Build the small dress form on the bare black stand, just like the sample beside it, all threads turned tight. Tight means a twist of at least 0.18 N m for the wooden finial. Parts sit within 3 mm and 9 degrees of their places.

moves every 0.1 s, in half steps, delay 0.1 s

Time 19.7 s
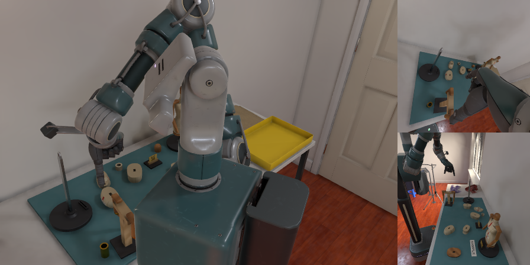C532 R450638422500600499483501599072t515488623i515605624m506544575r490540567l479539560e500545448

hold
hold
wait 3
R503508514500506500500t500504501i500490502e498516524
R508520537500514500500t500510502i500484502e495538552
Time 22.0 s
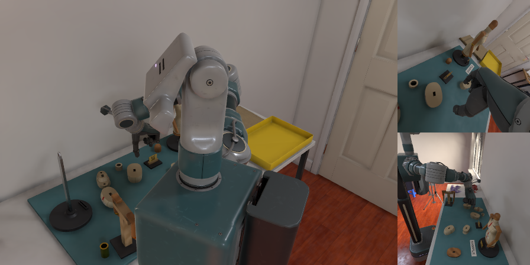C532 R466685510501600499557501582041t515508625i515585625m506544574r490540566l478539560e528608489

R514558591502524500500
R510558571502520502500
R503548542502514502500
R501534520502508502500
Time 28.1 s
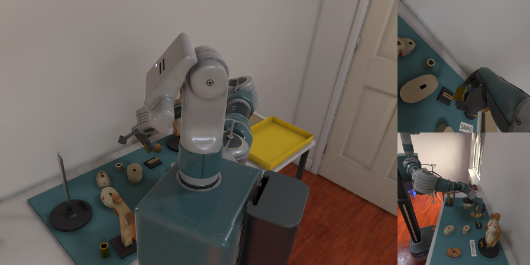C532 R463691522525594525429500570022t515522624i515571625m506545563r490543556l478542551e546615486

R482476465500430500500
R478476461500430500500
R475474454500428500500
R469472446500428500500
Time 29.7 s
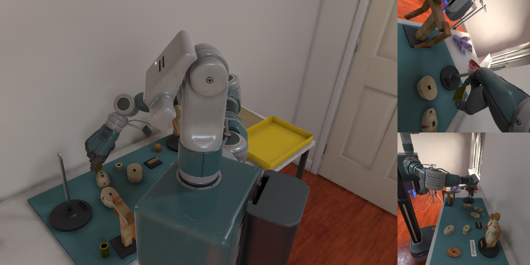C532 R429680476466594511465499406022t515522624i515571625m506545563r490543556l478542551e531614489

R472536466500428500500e396502497
R474542470500430500500e390502489
R474542474502430500500e395514481
R477548477500430500500e393528473
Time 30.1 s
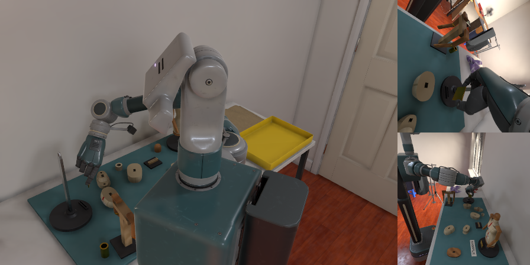C532 R423689469466594492516498401022t515522624i515571625m506545563r490543556l478542551e510615488

R479548479500430500500
R481546481500436500500
R485542483502444500500
R493534488502458500500
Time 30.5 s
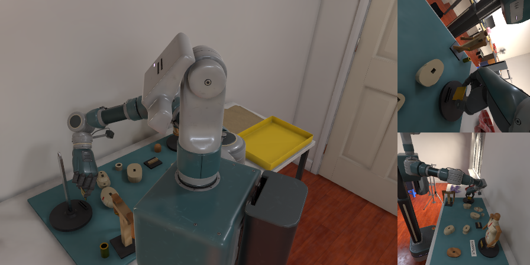C532 R418700464474593475564497423022t515522624i515571625m506545563r490543556l478542551e485623480

R496522494502472500500
R500512498
R500502498502496500500
hold
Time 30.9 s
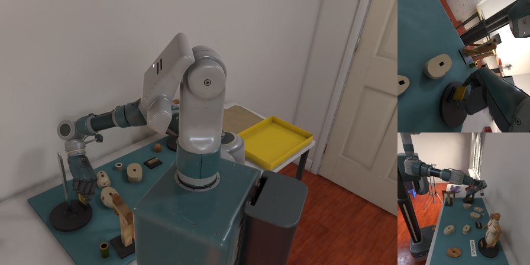C532 R418703463477593472574498432022t515522624i515571625m506545563r490543556l478542551e480626477

hold
hold
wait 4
R502500498500500504500
R504502498499500510500
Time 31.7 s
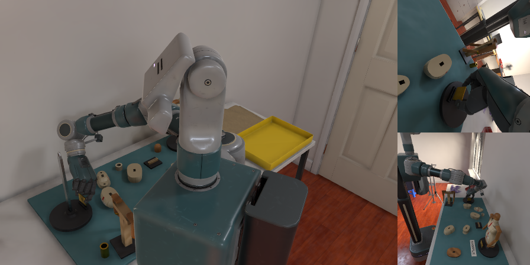C532 R418703463477593473574498432022t515522624i515571625m506545563r490543556l478542551e480626477

R508502499497502516500e527496516
R508500501497504520500e539498518
R508500501497504522500e543508519
R506502500497502520500e539516514
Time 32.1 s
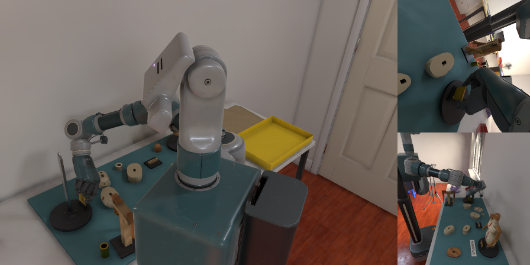C532 R419704464464589471572507431022t515522624i515571625m506545563r490543556l478542551e489625481

R506504498497502514500
R502502498
R500504496t500514497
R500504498
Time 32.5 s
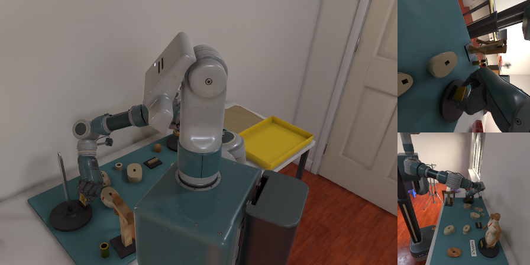C532 R419704464458586471571510430022t515522624i515571625m506545563r490543556l478542551e492627482

R502504498
R504502500
R504502500502500500500
R504502498504500498500
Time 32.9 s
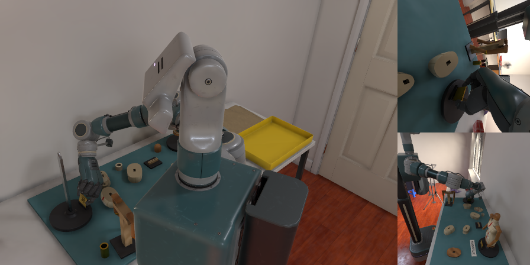C532 R419705464458586471571510430022t515522624i515571625m506545563r490543556l478542551e492628482

R502500496506500494500
R501500492507500490500
R497500490507498486500
R495500492507498482500
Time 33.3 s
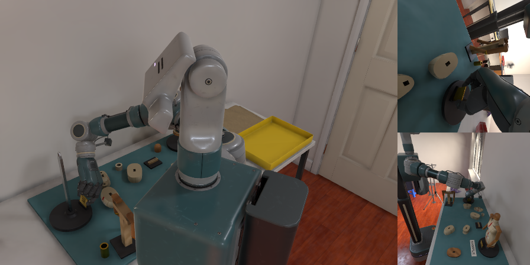C532 R419706464464590474572509431022t514521624i515571625m506545563r490543556l478542551e489627481

R495500492507500480500
R495500492505500480500
R496502496501500484500
R496504498499500490500
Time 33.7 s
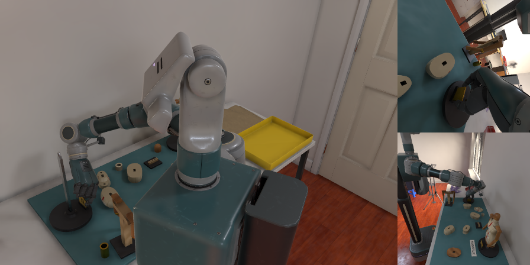C532 R418706463476594477573501431022t514521624i515571625m506545563r490543556l478542551e482627477

R498506498498500494500
R500506498498500498500
R500504498
hold
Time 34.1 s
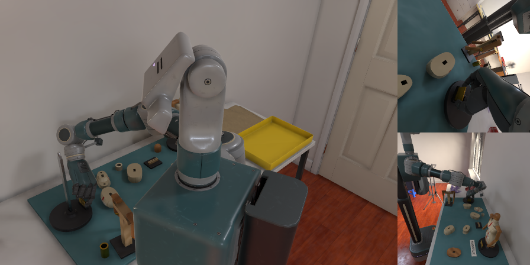C532 R418708463479595476573499431022t514521624i515571625m506545563r490543556l478542551e480629476

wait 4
Rt501508499i501493499
Rt500499500i500499500
Ri500501500
Rt500498500i500501500
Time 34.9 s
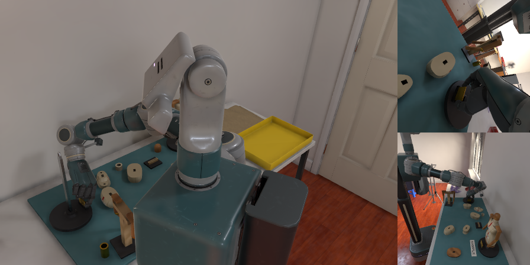C532 R418708463479595476573499431024t514520624i515572625m506545563r490543556l478542551e479629475

Rt500498500i500502500
Rt500497500i500503500
Rt500493500i500508500m500499504r500498504l501498503
Rm500498507l500499503
Rt501496500m500498508r500498507l500499503
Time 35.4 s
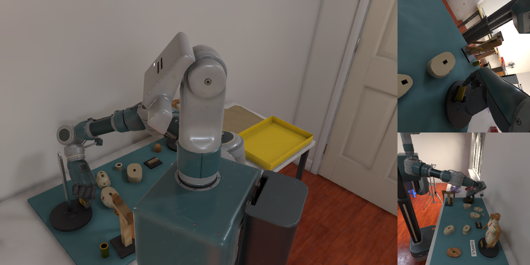C532 R418708463479595476573499431029t514516624i515576626m506544564r490543556l478542551e479629475

Rm500500506r500500504l501497503
Rm500501504r500500504l501498504
Rm500501503
R502486500502502498500r500500502
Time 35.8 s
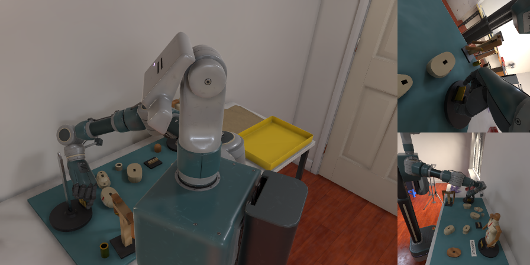C532 R418708463479595476573499431035t515512624i515581625m506543573r490541563l478538557e479629475

R506464502504508496500r500500502l501500502
R511432511508516493500e521458519
R523402523513524487500r500499501e530442526
R528384528515530483500r500499501e536434526
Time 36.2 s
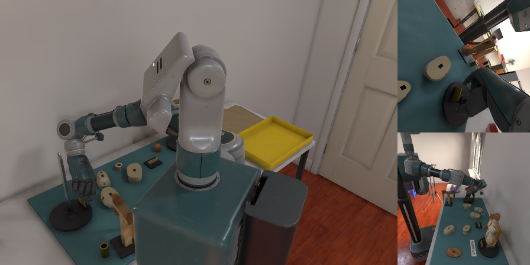C532 R419698466481596481567499426035t515512624i515581625m506544574r490541565l479539559e484621479

R533384518515534479500e541436521
R532396494513538477500e535446516
R528416464514542475500e531452510
R524442429512544475500
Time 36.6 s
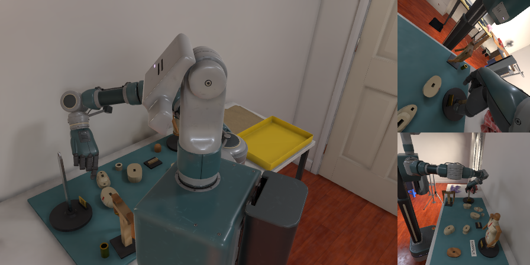C532 R426675468493600495545499411035t515512624i515581625m506544574r490540566l479539559e493608483

R523460397510548473500
R522478377506552472500
R522498369504552472500e504486500
R526522373500552472500e500494500
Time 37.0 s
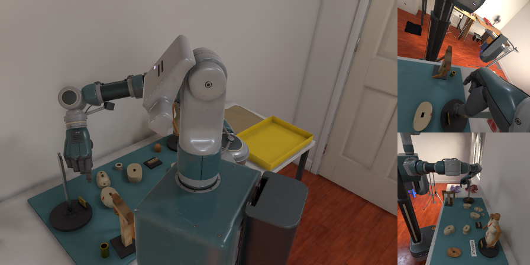C532 R431668450510599501516500401035t515512624i515581625m506544574r490540566l479539559e496605484

R529546384498552472500e494510500
R536574404494552472500e496530502
R541598428492548471500e500544504
R539610450492542473500e502552504
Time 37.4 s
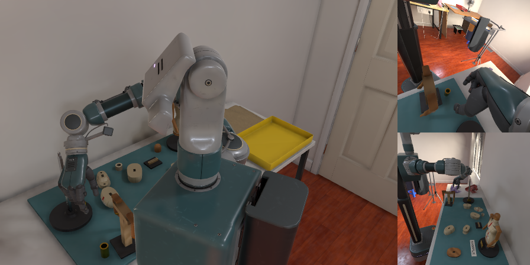C532 R437676426530595493480499402035t515512624i515581625m506544574r490540566l479539559e495605484

R532606468491534479500e500554504
R521586479493524486500
R513562489495516492500
R506538494498508496500
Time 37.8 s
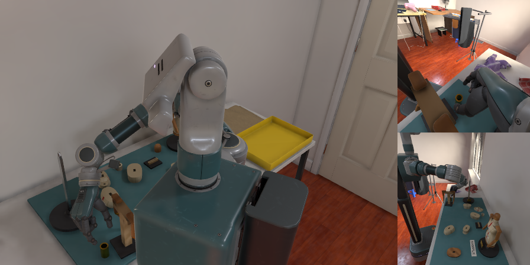C532 R445699418542588478455499411035t515512624i515581625m506544574r490540566l479539559e495618484

hold
Re504512500
hold
hold
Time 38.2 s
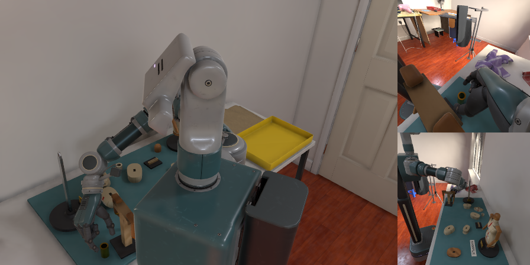C532 R445702418543587477453500412035t515512624i515581625m506544574r490540566l479539559e495620484

hold
hold
hold
hold
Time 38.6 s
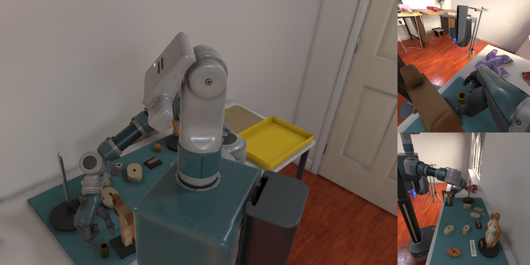C532 R445702418543587477453500412035t515512624i515581625m506544574r490540566l479539559e495620484

hold
hold
hold
hold
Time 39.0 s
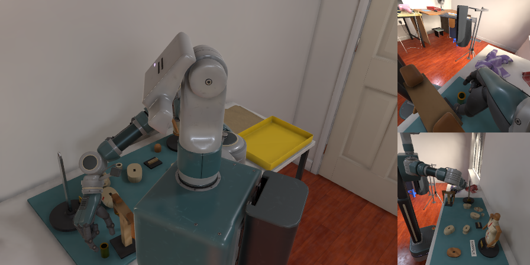C532 R445702418543587477453500412035t515512624i515581625m506544574r490540566l479539559e495620484

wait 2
R500520496500502502500t500503500i501497500
R500540496t500505500i501495500
R500540496498502500500i500495500
R498528496t500504500i500495500
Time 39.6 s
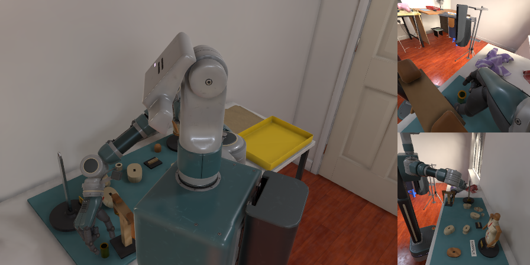C532 R445707418542587476452499412031t515515624i515578625m506544574r490540566l479539559e495624484

R500514496t500504500i500495500
Rt500504500i500495500
R502500498t500504500i500495500
Rt500504500i500495500
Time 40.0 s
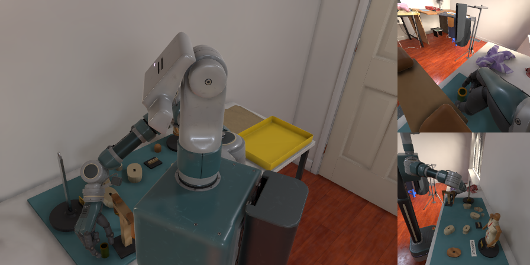C532 R445710417542587475452498412023t515520624i515572626m506544574r490540566l479539559e494625483

Rt500504500i500495500
Rt500504500i500495500
Rt500505500i500495500
Rt500505500i500494500
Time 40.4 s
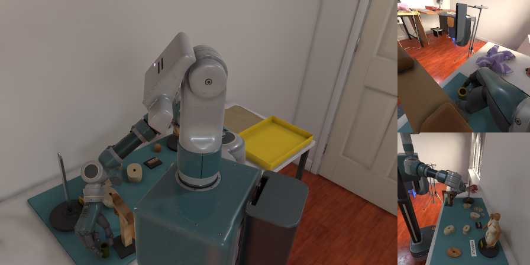C532 R445710417542587475452498412016t515524625i515566626m506544574r490540566l479539559e494625483

R500500498500500502500t499505500i500494500
Rt500505500i500499500
Rt500504499i501495498
Rt500509498i501490497m500500498r500500498l500501499
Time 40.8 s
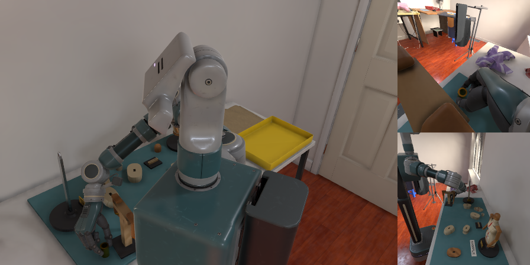C532 R445710417541588475452498412011t515527625i515563626m506544574r490540566l479539559e495625483

Rt501513496i503484495m500500497r500500497l500500497
Rt501514496m500500497l501500497
Rt501515495i502485495m500500497r500500497l501501497
R502498498t501515496m500500497r500500497l501501498
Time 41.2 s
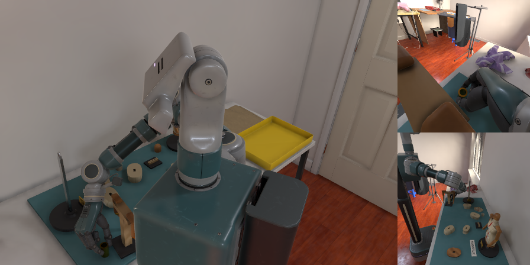C532 R445710418541588475452498412009t515529624i517562626m506544571r490540563l479539556e495625483

R502492498m500500497l500500498e496492500
R500484498m500500497r500500497l500500498
R494466502500502500500
R490444507500504500500m500500497r500501497l500501498
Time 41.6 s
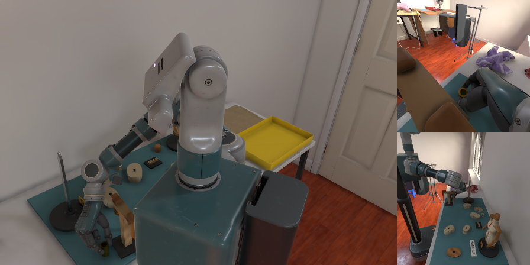C532 R445708418541587475452498413009t515529624i515562625m507544568r490540560l479540554e495623484

R477412519502506500500e517458509
R464388528502508500500m500500497r500501498e513444509
R458376533500508500500m500500497r500501498l500501499e512446505
R456376535500508498500e506448500
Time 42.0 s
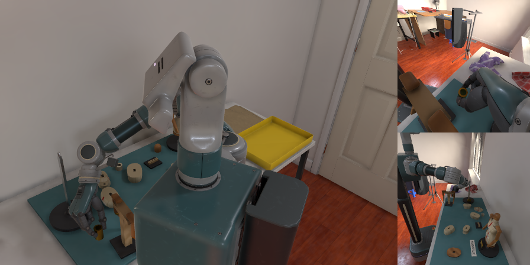C532 R439689423540588474447498415009t515529624i515562625m507544565r490541558l479540552e498613486

R453376539500508498500e502454498
R451378541500510500500m500501499r500501499l500501499e500458496
R447382549500514500500e494458494
R442390554500516498500e485470491
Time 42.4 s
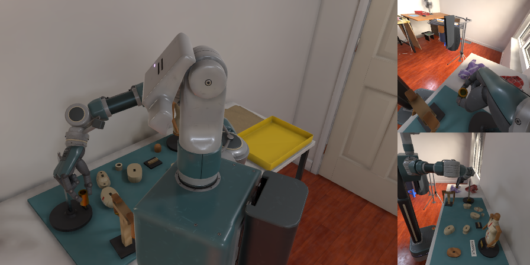C532 R429663432538588470441498419010t515529624i515562625m507545562r490542556l478542551e499603485

R438402566500520498500e479484491
R437416576500522500500e475494490
R443434575500520500500e471504490
R454456563500516500500
